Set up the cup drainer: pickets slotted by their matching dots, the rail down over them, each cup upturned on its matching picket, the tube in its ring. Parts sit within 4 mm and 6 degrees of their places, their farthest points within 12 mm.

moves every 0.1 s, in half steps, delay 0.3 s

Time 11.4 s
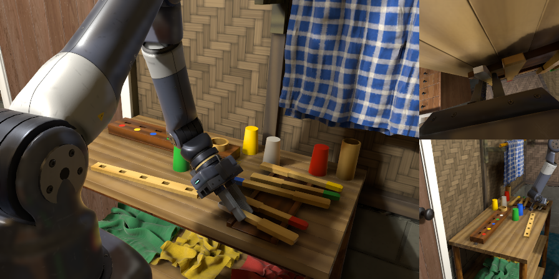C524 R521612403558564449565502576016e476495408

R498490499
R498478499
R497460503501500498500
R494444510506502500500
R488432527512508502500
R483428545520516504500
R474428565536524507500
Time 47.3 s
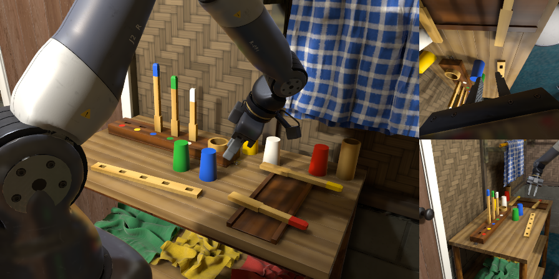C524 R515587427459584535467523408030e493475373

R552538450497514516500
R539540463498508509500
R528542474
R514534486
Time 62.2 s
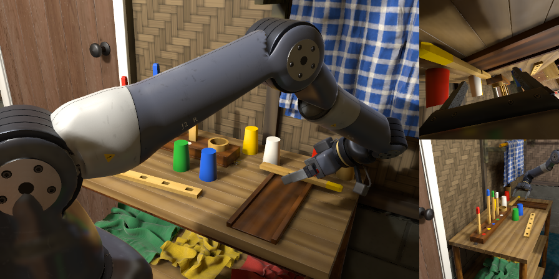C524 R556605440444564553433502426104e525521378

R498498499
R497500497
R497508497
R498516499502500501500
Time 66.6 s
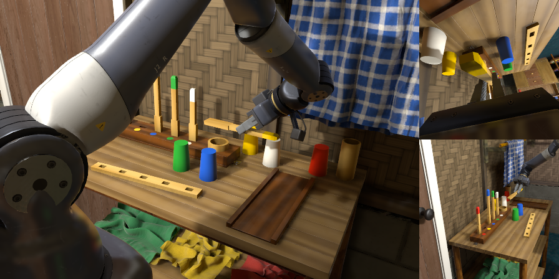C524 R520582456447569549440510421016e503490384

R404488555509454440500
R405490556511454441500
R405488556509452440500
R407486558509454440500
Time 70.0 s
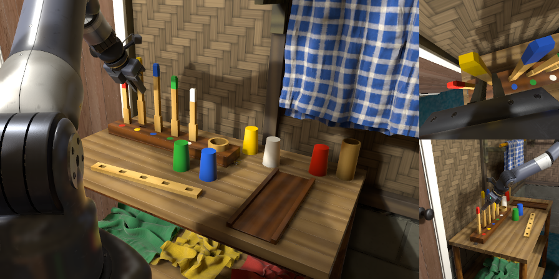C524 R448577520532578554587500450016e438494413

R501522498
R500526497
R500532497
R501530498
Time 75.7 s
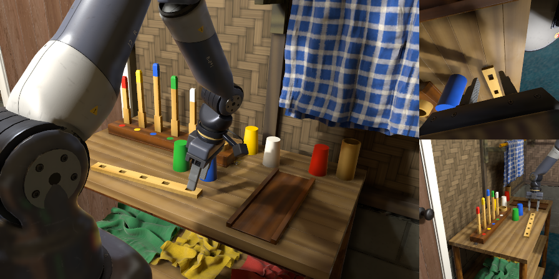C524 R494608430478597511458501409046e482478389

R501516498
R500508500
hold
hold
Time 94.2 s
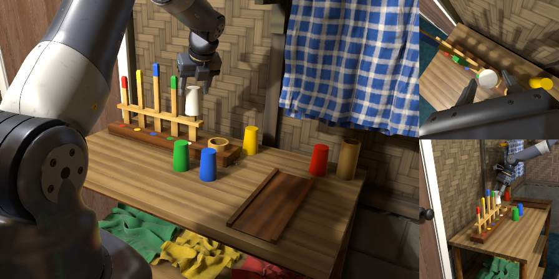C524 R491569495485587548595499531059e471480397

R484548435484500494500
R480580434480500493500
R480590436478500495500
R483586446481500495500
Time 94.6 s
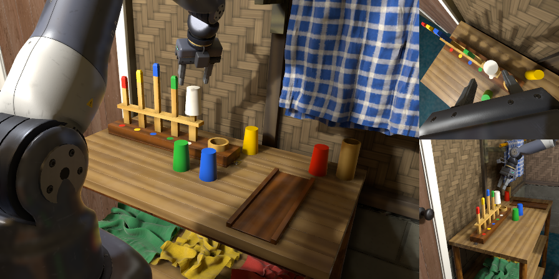C524 R490562486486589544595499531059e468474390

R485578453484500494500
R487564460488498498500
R490552468493500499500
R495534478
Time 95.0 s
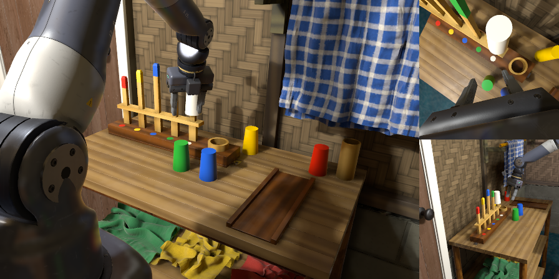C524 R486581473490595530595500531059e467475392

R496518483
R498506490
hold
hold
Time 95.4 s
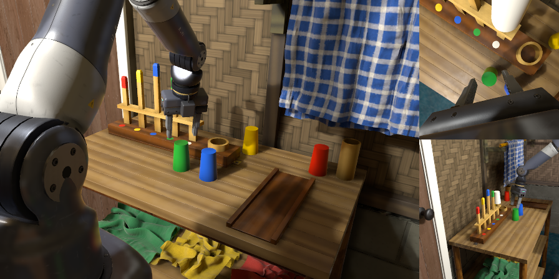C524 R484592466492597525595500531059e467477395

R500512500500498500500
R500528500
R501538498
R501538498501500498500
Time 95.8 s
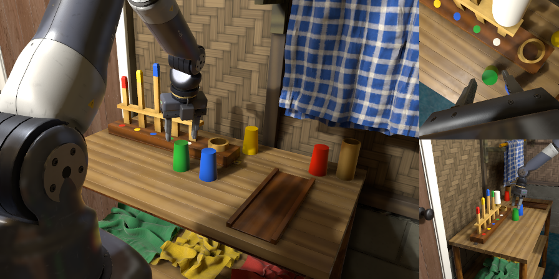C524 R483594465492597525595500531059e467477395

R500530497
R500518497
R500508497
R501502498
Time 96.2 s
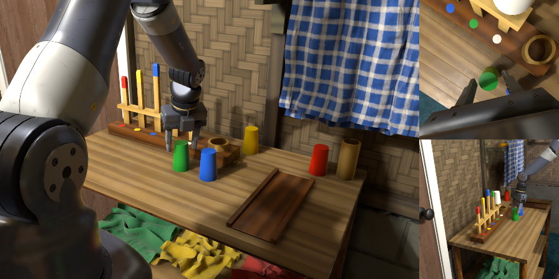C524 R483602465492597525595500532059e469481399

hold
R501498498500500500480
hold
hold
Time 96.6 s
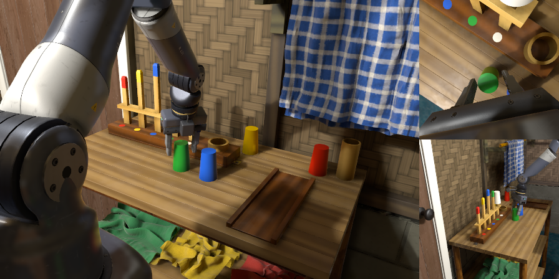C524 R483604465492597525595500532059e469482400

hold
hold
hold
hold
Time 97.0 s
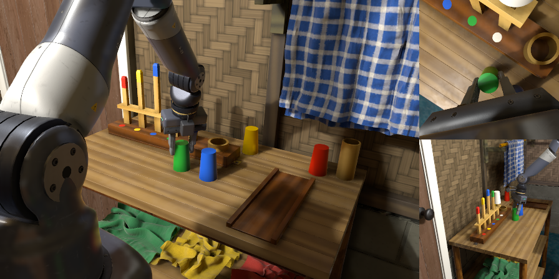C524 R483604465492597524595500532042e469482400

hold
R498488499
R498476499
R501458498
R500444500
R498426506
R495414512
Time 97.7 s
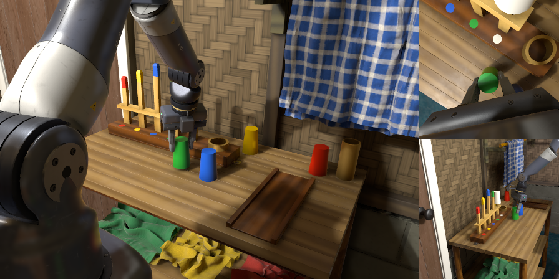C524 R483600465492597525595500532041e468481399

R492402522
R490398533
R488396542
R487400547
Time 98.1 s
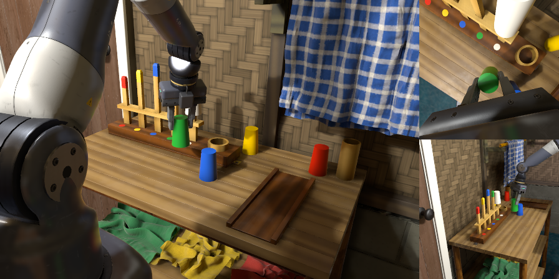C524 R483584468492597525595500532041e466475392

R487404552
R486410557
R489422559
R491436560
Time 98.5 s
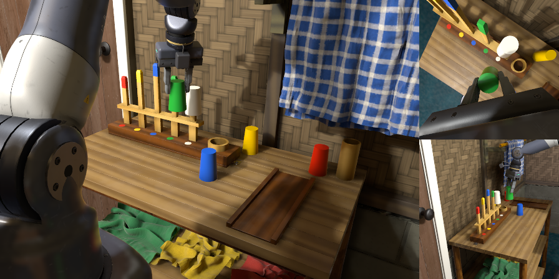C524 R480562478492597525595500532041e462472389

R492454559
R493470555
R494488550502502501500
R495500543
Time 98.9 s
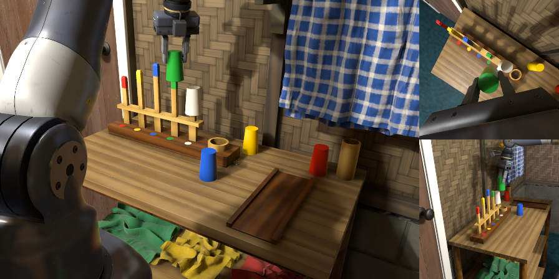C524 R478546491492597524595500532041e461476395

R495504530
R499504517
R500502506
hold
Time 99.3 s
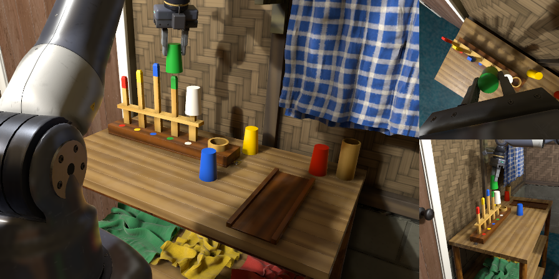C524 R477544502492597524595500531041e462485405

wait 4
R501496496
hold
hold
hold
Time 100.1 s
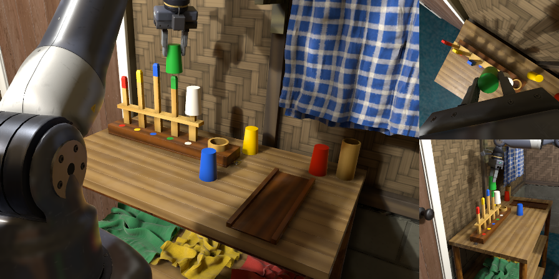C524 R477545504492597525595500531041e462488407

R501512498498500499500
R501526498
R500538497
R500544497
R500552497
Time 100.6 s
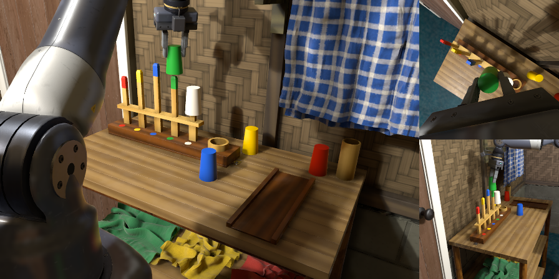C524 R477547504492597524595500531041e462488407

R501558496
R501552496
R501540496
R500528497
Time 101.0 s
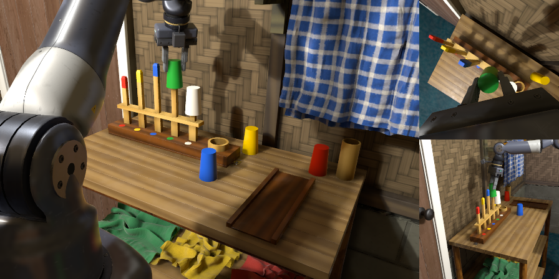C524 R477558504492597524595500531041e462489408

R500516497
R501508498
R501500496500498500500
hold
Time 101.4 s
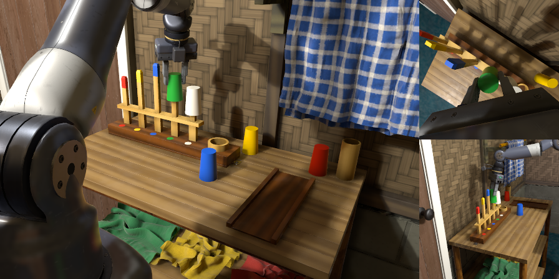C524 R477566504492597524595500531041e462491409

hold
R501502498500500500518
hold
hold
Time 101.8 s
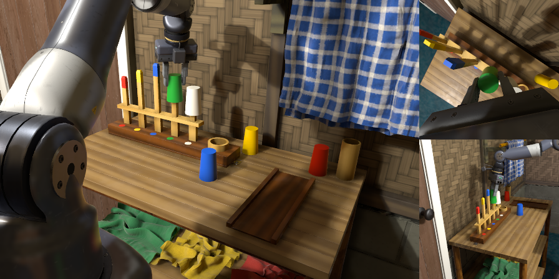C524 R477566504492597524595500532041e463491409

hold
hold
hold
R501488496
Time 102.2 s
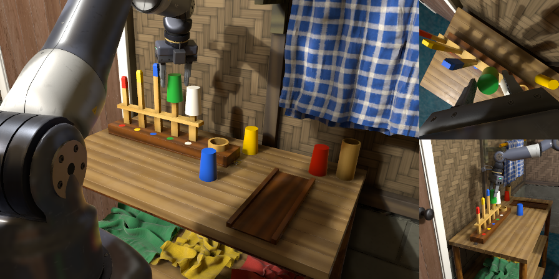C524 R477567504492597524595500532059e463491410

R501476493
R502456491
R507444488
R525452474498498496500
R549470457495492490500
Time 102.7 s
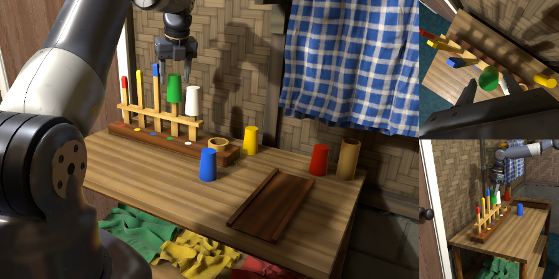C524 R477564503492597524595500532059e462490409

R570502444491482479500
R587528434487472466500
R595542431482462450500
R600548430476454441500
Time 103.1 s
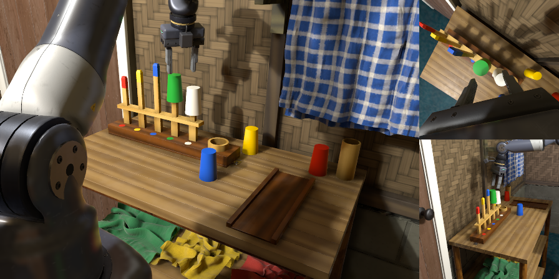C524 R484556497497598521593495536059e464485405

R601552433475450437500
R600552438475450437500
R597552443475452437500
R593550448476452438500
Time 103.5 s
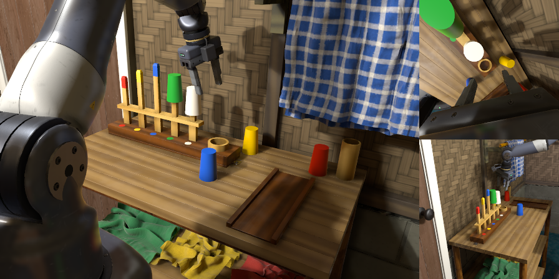C524 R505566482529595510571472564059e465481400

R586546454477456444500
R578542461479458448500
R571540466482462450500
R564536468483464455500
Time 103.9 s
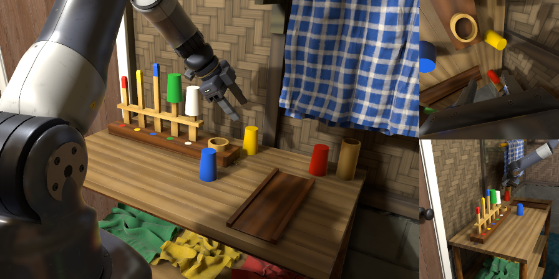C524 R525577470564576511527464589059e466481400

R564536470484466457500
R564536473484466457500
R566538474484466457500
R566538477484468460500
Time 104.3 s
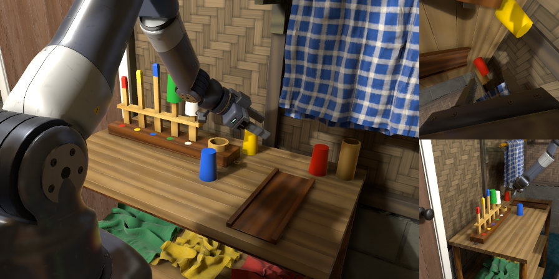C524 R540586462582552523489475596059e472486403

R565536482487474468500
R564534486491480477500
R560528491494486485500
R552522497498492490500
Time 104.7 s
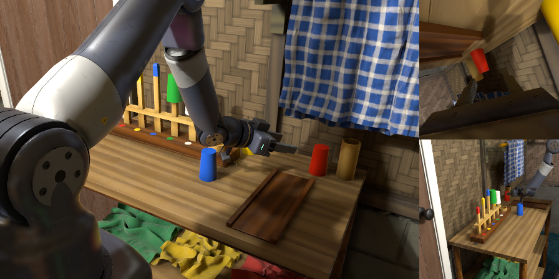C524 R555595457587532538462495592059e484497406

R538512501
R523504504
R510500503
hold
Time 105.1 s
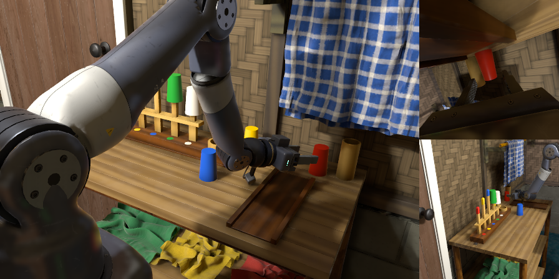C524 R568601456586524544454502589059e496508405

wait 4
R498498499
R497498500
hold
hold
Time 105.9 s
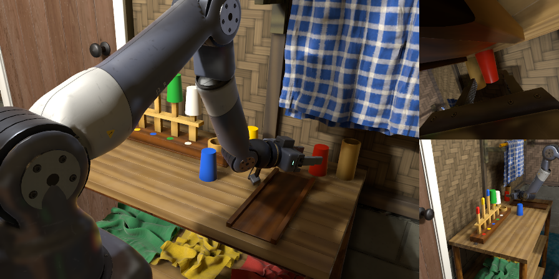C524 R570602456586524544454502589059e498510405

R500498497
R501498498
R513498503
R526500509
R535504514
R537502515
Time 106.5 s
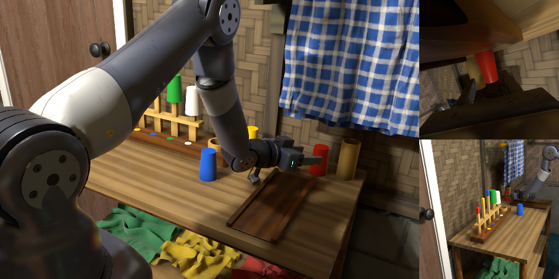C524 R570601457586524544454502589059e498510405

R528502513
R519500508
hold
R503498500
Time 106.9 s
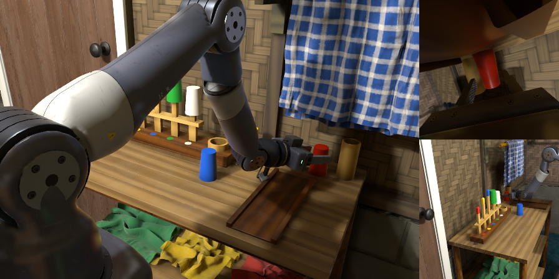C524 R576602459586524544454502589059e501513405

R500498500500500500480
hold
hold
hold
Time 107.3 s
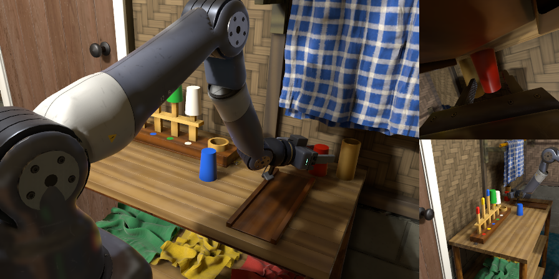C524 R579603461586524544454502589059e502515404

hold
hold
hold
hold
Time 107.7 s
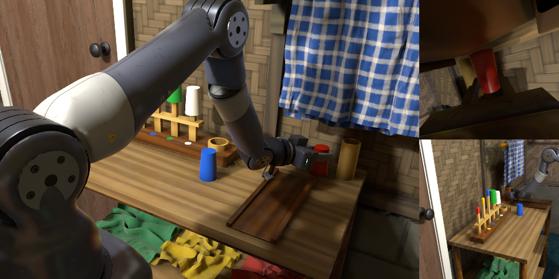C524 R579602461586524544454502589041e502515404

R491494498
R481488497
R464476499
R449468499
R433468483
R422470466500498500500
R409470460500496500500
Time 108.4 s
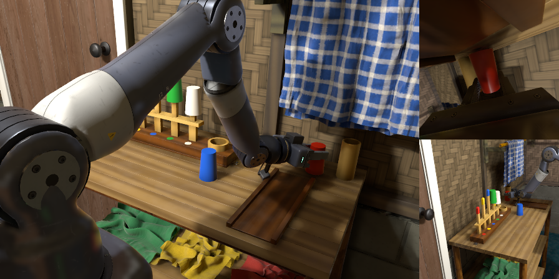C524 R575600461586524544454502589041e499511405

R399468465500496500500
R390464475500494500500
R388460490500494500500
R388456502500494500500
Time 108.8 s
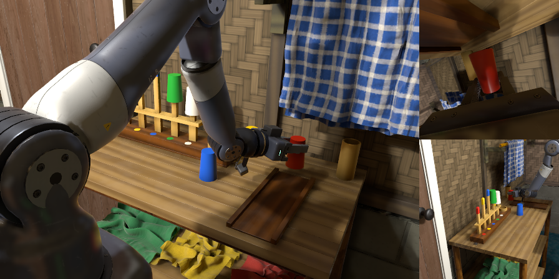C524 R558594456586524546452502588041e491501404

R388454512501492498500
R390454522501490498500
R393452528500492500500
R392452532500492500500
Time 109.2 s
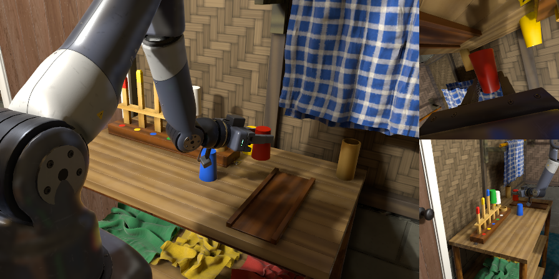C524 R537586453584525549449502586041e476489404

R394454536500492500500
R397454541500492500500
R398452547500492500500
R401452550500492500500
